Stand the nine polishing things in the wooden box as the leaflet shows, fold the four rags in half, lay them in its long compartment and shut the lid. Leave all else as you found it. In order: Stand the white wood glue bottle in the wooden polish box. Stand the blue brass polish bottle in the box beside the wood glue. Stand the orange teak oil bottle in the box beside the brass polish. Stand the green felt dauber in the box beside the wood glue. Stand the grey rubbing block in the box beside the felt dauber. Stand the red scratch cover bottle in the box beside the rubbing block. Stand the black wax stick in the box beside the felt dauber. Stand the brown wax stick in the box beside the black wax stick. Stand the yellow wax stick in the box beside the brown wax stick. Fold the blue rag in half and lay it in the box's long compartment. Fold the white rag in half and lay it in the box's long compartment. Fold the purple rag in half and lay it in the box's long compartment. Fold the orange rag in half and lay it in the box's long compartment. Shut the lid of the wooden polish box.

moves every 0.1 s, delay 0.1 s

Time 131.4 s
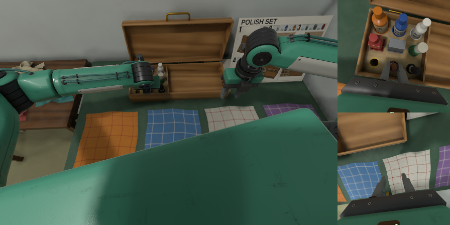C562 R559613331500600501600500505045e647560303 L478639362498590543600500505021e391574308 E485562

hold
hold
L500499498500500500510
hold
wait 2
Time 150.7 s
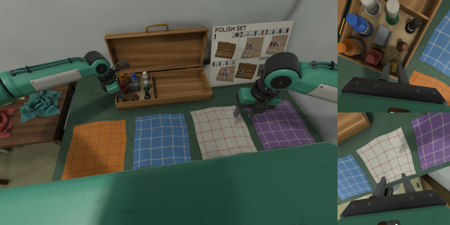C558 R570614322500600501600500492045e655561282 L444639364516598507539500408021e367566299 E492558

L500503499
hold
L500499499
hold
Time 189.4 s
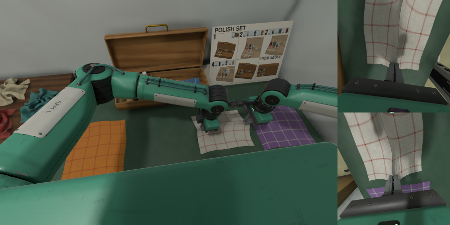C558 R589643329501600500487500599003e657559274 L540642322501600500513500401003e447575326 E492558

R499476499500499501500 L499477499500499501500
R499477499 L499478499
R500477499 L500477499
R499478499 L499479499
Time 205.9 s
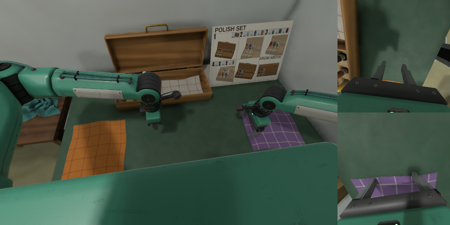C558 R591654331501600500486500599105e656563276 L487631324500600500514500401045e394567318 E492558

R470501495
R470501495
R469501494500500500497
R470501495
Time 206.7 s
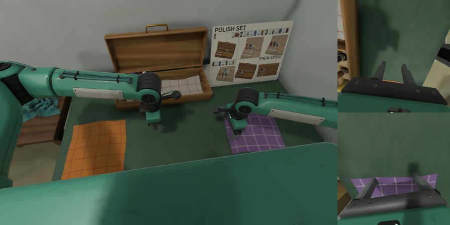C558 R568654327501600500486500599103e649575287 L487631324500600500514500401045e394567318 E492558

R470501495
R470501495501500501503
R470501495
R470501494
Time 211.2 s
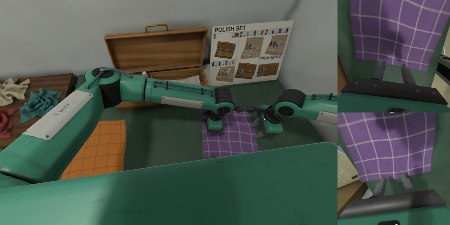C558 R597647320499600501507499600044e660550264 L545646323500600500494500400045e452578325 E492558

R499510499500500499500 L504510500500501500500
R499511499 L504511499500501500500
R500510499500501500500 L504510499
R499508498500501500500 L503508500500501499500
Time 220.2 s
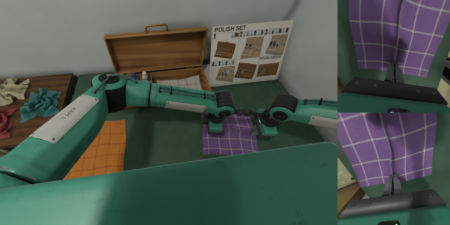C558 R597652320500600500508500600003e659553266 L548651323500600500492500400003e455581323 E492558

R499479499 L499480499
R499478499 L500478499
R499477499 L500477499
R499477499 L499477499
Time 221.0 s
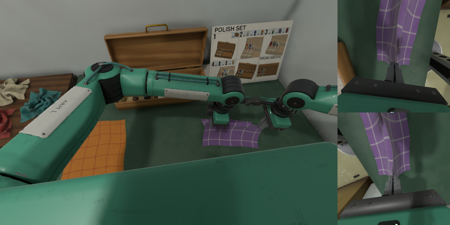C558 R597632320500600500508500600003e660544259 L548632324500600500492500400002e454572326 E492558

R499479499 L499479499
R499482499 L499482499
R499485499 L499486499
R499489499 L500489499
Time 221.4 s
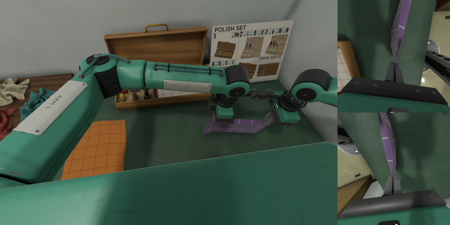C558 R597624320500600500508500600003e660542257 L548624324500600500493500400002e454567327 E492558

R499492499 L500492499
hold
hold
hold
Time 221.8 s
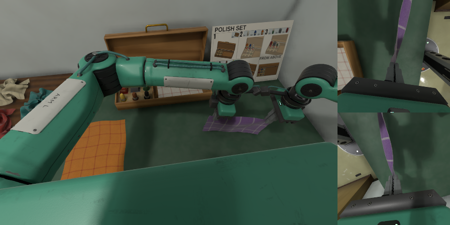C558 R597621320500600500508500600003e660541256 L548621324500600500492500400002e454566327 E492558

hold
hold
hold
hold
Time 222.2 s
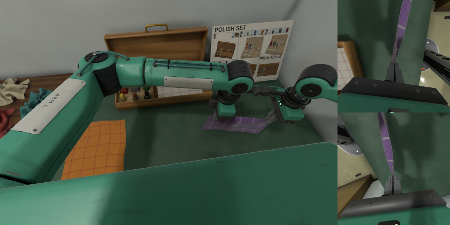C558 R597621320500600500508500600003e660541256 L548621324500600500492500400002e454566327 E492558

hold
hold
hold
hold
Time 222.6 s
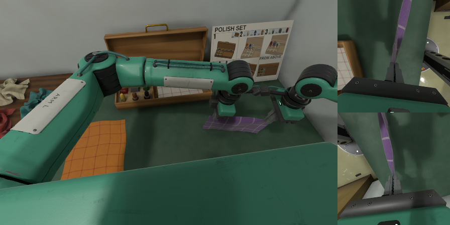C558 R597621320500600500508500600003e660541256 L548621324500600500492500400002e454566327 E492558

hold
hold
hold
hold
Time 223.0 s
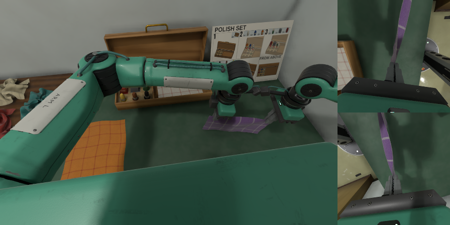C558 R597621320500600500508500600003e660541256 L548621324500600500492500400002e454566327 E492558

hold
hold
hold
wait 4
R497498501 L496499500
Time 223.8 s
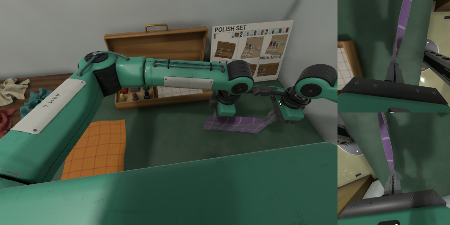C558 R597621320500600500508500600003e660541256 L548621324500600500492500400002e454566327 E492558

R494498502 L493499501
R490499505500499500500 L490499503500499500500
R487499507 L488499504
R484499510500498500500 L484499506500498500500
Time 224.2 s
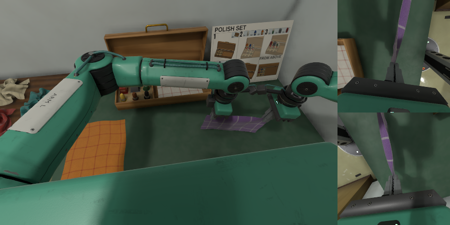C558 R594621322500600500507500600003e660544259 L545621325500600500493500400002e452566328 E492558

R481499512500497500500 L481499507500497500500
R479499513500497500500 L479499508500497500500
R478499513501497500500 L478499508500497500500
R478499513501496500500 L478499507500496500500
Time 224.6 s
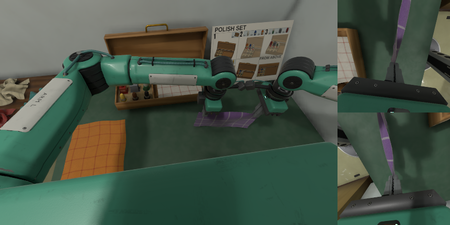C558 R585621328500600500503500600003e658556271 L535621329500600500498500400002e442567328 E492558

R478499514500496500500 L479499507500496500500
R478499514500496500500 L479499507500496500500
R479499514500496500500e487517528 L479499507500496500500e481497499
R479499514500496500500 L478499507501496500500e482495500
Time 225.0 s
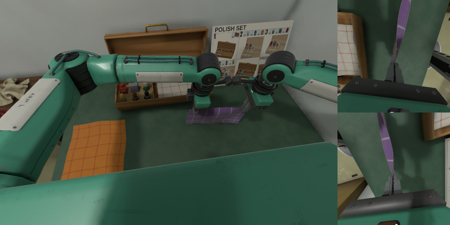C558 R576621334500600500497500600003e654564280 L527621332500600500504500400002e435567328 E492558

R479498514501496500500 L478499507501496500500
R478499514501496499500 L479499508500496500500
R478499514500496499500 L479498508500497500500
R478499513500496500500 L478499508500497500500
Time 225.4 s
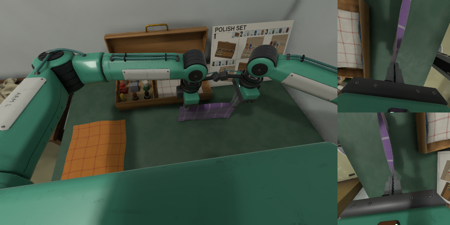C558 R566621341501600500490500600003e646572295 L517621336500600500510500400002e424565328 E492558

R479499513501497500500 L478499508500497500500
R479499513501498500500 L479499508500498500500
R479499513500498500500 L479499509500498500500
R479499512 L479500511
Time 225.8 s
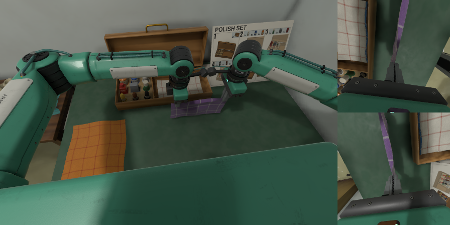C558 R557621348500600500486500599003e638577304 L508621341500600500514500401002e415565326 E492558

R480499513 L480500512
R482500515 L482500514
R484500517 L484500517
R487501518 L487501519
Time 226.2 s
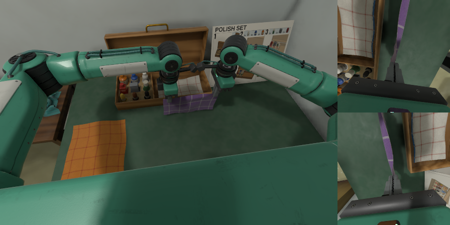C558 R549621355500600500486500599003e631581312 L500621348500600500514500401002e409565324 E492558

R490501520 L489502520
R492501521 L491502521
R494502521 L493502521e502496501
R495504522 L495503521e505496502
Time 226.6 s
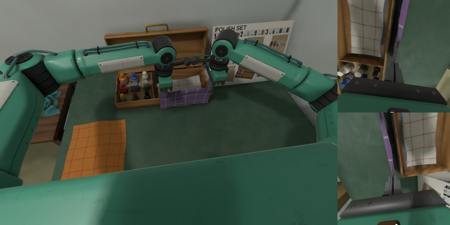C558 R546623364500600500486500599003e625582317 L497623357500600500514500401002e409565324 E492558

R496504522 L496504522e507501502
R497505521 L496506521
R497506522 L496507521
R496508521 L496509520
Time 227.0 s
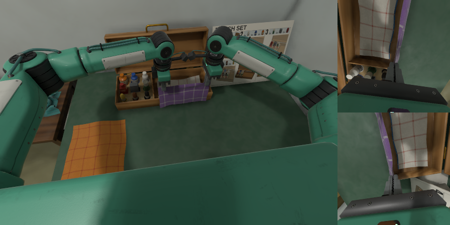C558 R544626374500600500486500599003e620583321 L495626367500600500514500401002e412565325 E492558

R496510520 L496510520
R497511519 L496511519
R497511518e488500508 L496512518
R497512518 L496513518
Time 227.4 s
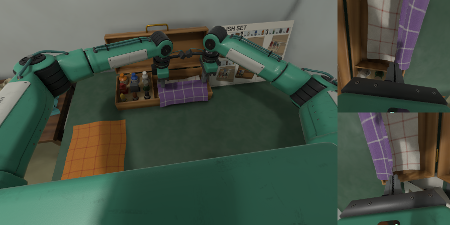C558 R543631383500600500486500599003e615584324 L494631376500600500514500401002e415568325 E492558

R497512519 L496513519
R497512518 L497512518
R497512518 L496512518
R497512518 L496512518
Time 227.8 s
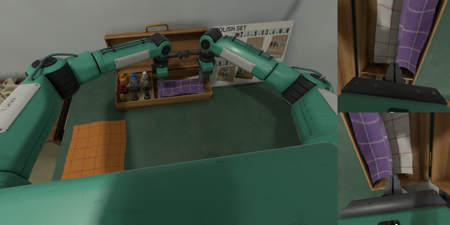C558 R542637392500600500486500599003e609586327 L493637385500600500514500401002e421571326 E492558

R497512519 L496512518
R497511518 L496512518
R497510517 L497511517
R498509514 L497509514
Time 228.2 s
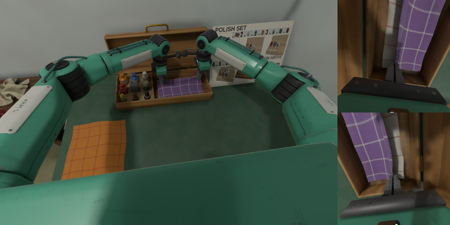C558 R541643400500600500486500599003e602587330 L492643394500600500514500401002e428573326 E492558

R498507511 L497507511
R498504508 L498504507
R498502505 L498502504
R499501502 L498501502
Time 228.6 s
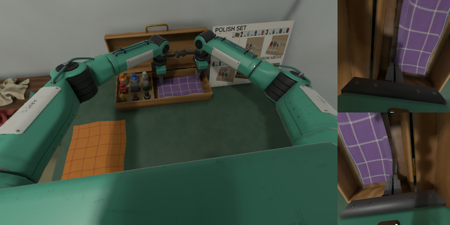C558 R540646405500600500486500599003e599587331 L491646398500600500514500401002e431574326 E492558

hold
hold
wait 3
L499498498
hold
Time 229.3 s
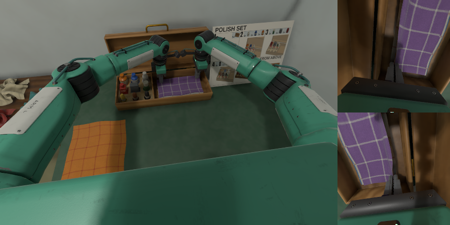C558 R540646405500600500486500599003e598587332 L491646398500600500514500401002e432574326 E492558

hold
hold
R500498500500500500515 L499498500500500500515
R499498502 L499498502
R499497503 L498497502
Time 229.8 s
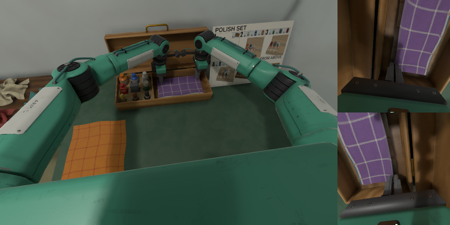C558 R540646406500600500486500599018e598587332 L491646399500600500514500401002e433574326 E492558

R498497502 L499497502
R498497501 L499498502
R499498501 L499498500
hold
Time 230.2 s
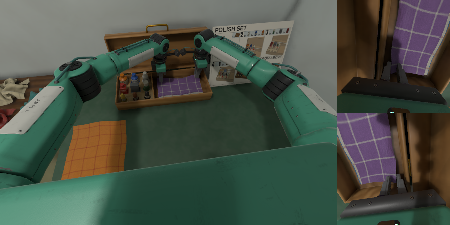C558 R540646407500600500486500599018e597587333 L491645400500600500514500401017e434574326 E492558

R499498499 L499499499
L499499499
hold
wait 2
R499494498 L499494497e501495501
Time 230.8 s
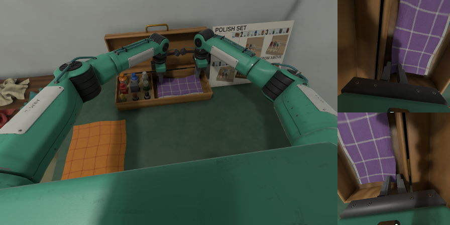C558 R540645407500600500486500599018e597587333 L491645400500600500514500401017e434574326 E492558

R500489496 L500489496
R500482494 L500482494
R500477492 L500477492
R500471488 L500471488
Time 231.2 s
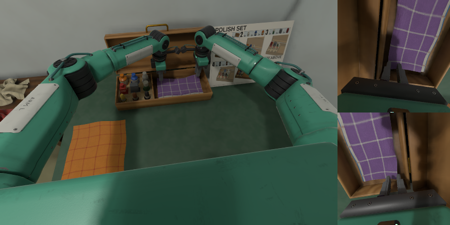C558 R540639405500600500486500599018e599585332 L491638398500600500514500401017e430570327 E492558

R499469482 L499470481
R498473473 L498473473
R497479466e517496493 L497479466e472491497
R496488461e517499491 L496488461e472495496
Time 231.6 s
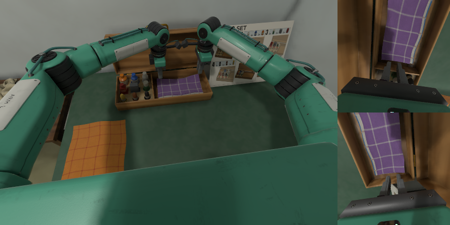C558 R540628396500600501486499599018e605582331 L491628389500600501514501401017e422566327 E492558

R495495459 L495495459e474500494
R495500459 L495500459e476503493
R495500459499500500503 L495500459499500500503
R495500458 L495500458
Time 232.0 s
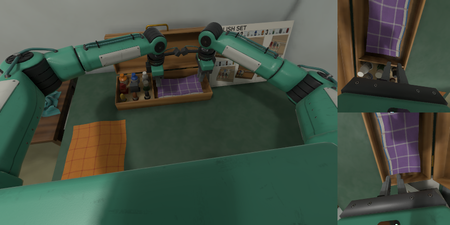C558 R538626377500600500486500599018e615584325 L488626370500600501514501401020e407565323 E492558

R493499459500500500505 L495500458
R491499460 L491500459
R486499461 L487500461500500500504
R480500464 L480500465e474500488
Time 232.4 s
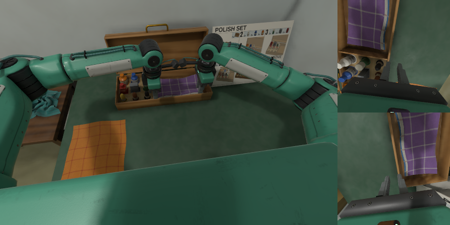C558 R534626359500600501486499599023e618586321 L485626353500600501514501401024e397567319 E492558

R474500468499501500505 L474500468499501500503e471497486
R468499474e479504512 L469499473
R465499478500500500503e476495518 L466500478499500500503
R463499480e473497518 L463500480
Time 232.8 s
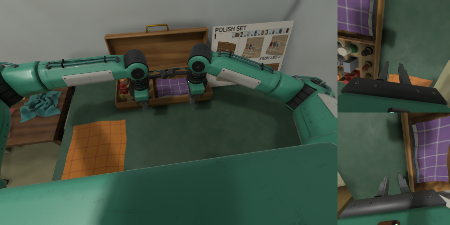C558 R521626348500600501487499599031e610587326 L472626341500600501513501401030e383565312 E492558

R464499480499500500503e470498517 L463499480500500500503
R464499480e468499516 L464499480
R464499480e468499515 L465500480500501500503
R464500480e466499514 L465499481
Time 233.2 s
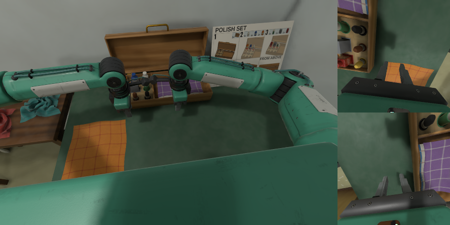C558 R505626339500600500487500599034e597587333 L456626332501600501513501401036e368564300 E492558

R464499481500501500505e466496514 L465499481
R464499481e464497512 L464499480
R465499481e464496510 L465499480499500501504
R465500480e463497508 L465499480
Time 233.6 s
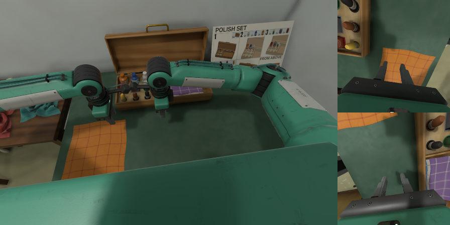C558 R491626332501600500488500599039e585586338 L442626325500600501512501401040e358563289 E492558

R466499480500500501504 L465499481500500500500
R465499480 L465499481
R465499480e461496504 L465499480500500500504
R465499481e460494503 L465499480
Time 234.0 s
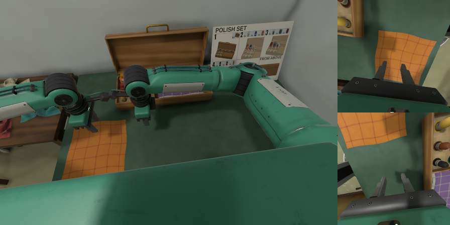C558 R475627323500600500488500599043e568586340 L426626317501600501512501401044e348560271 E492558

R466499481 L466499481
R466500480 L466499481
R466500481 L466500481
R467505482 L467505481
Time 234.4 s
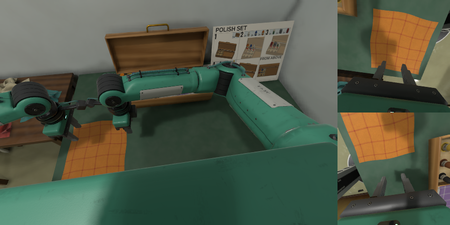C558 R458626314500600500488500599043e546585340 L408626308500600501512501401044e340556246 E492558

R469513483 L470512483
R478523487 L478522487
R487529492 L486529492
R495529496 L494529497
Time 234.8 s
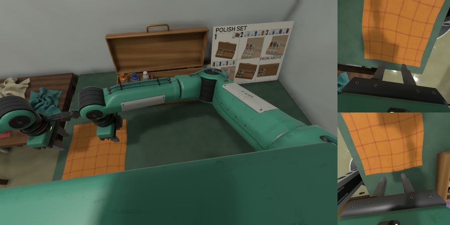C558 R447636309500600500488500599043e537589336 L398636303501600500512500401044e339555235 E492558

R499525499 L499524499
R501518499501500500500 L501517499
R501511499 L502511499
R501505499 L501505499
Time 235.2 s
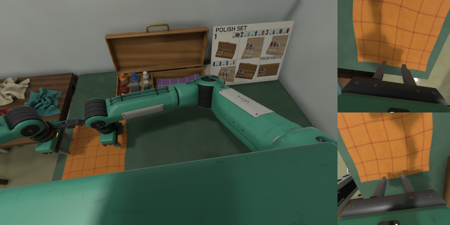C558 R447644308500600500488500599043e536593334 L397644302500600500512500401044e339557236 E492558

hold
hold
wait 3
R502499499 L503499500
hold
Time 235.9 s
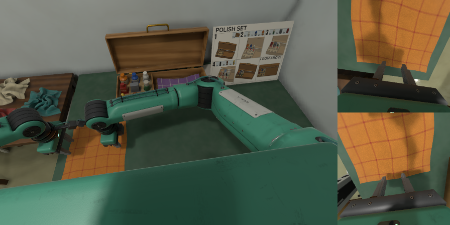C558 R447645308500600500488500599043e537594333 L397645303500600501512500401044e339558237 E492558

R502499500
hold
hold
R501501499 L501501499500501500500
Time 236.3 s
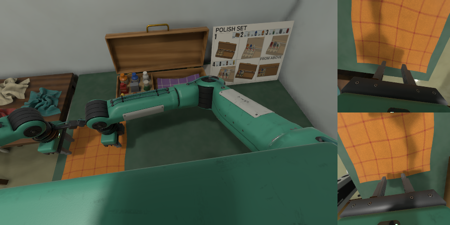C558 R447645309500600500488500599043e537594334 L398645303500600501512500401044e339558237 E492558

R501504499500501500500 L501504500
R501508499 L501507500
R501511499 L501510500500501501500
R501512498500501501500 L501511500
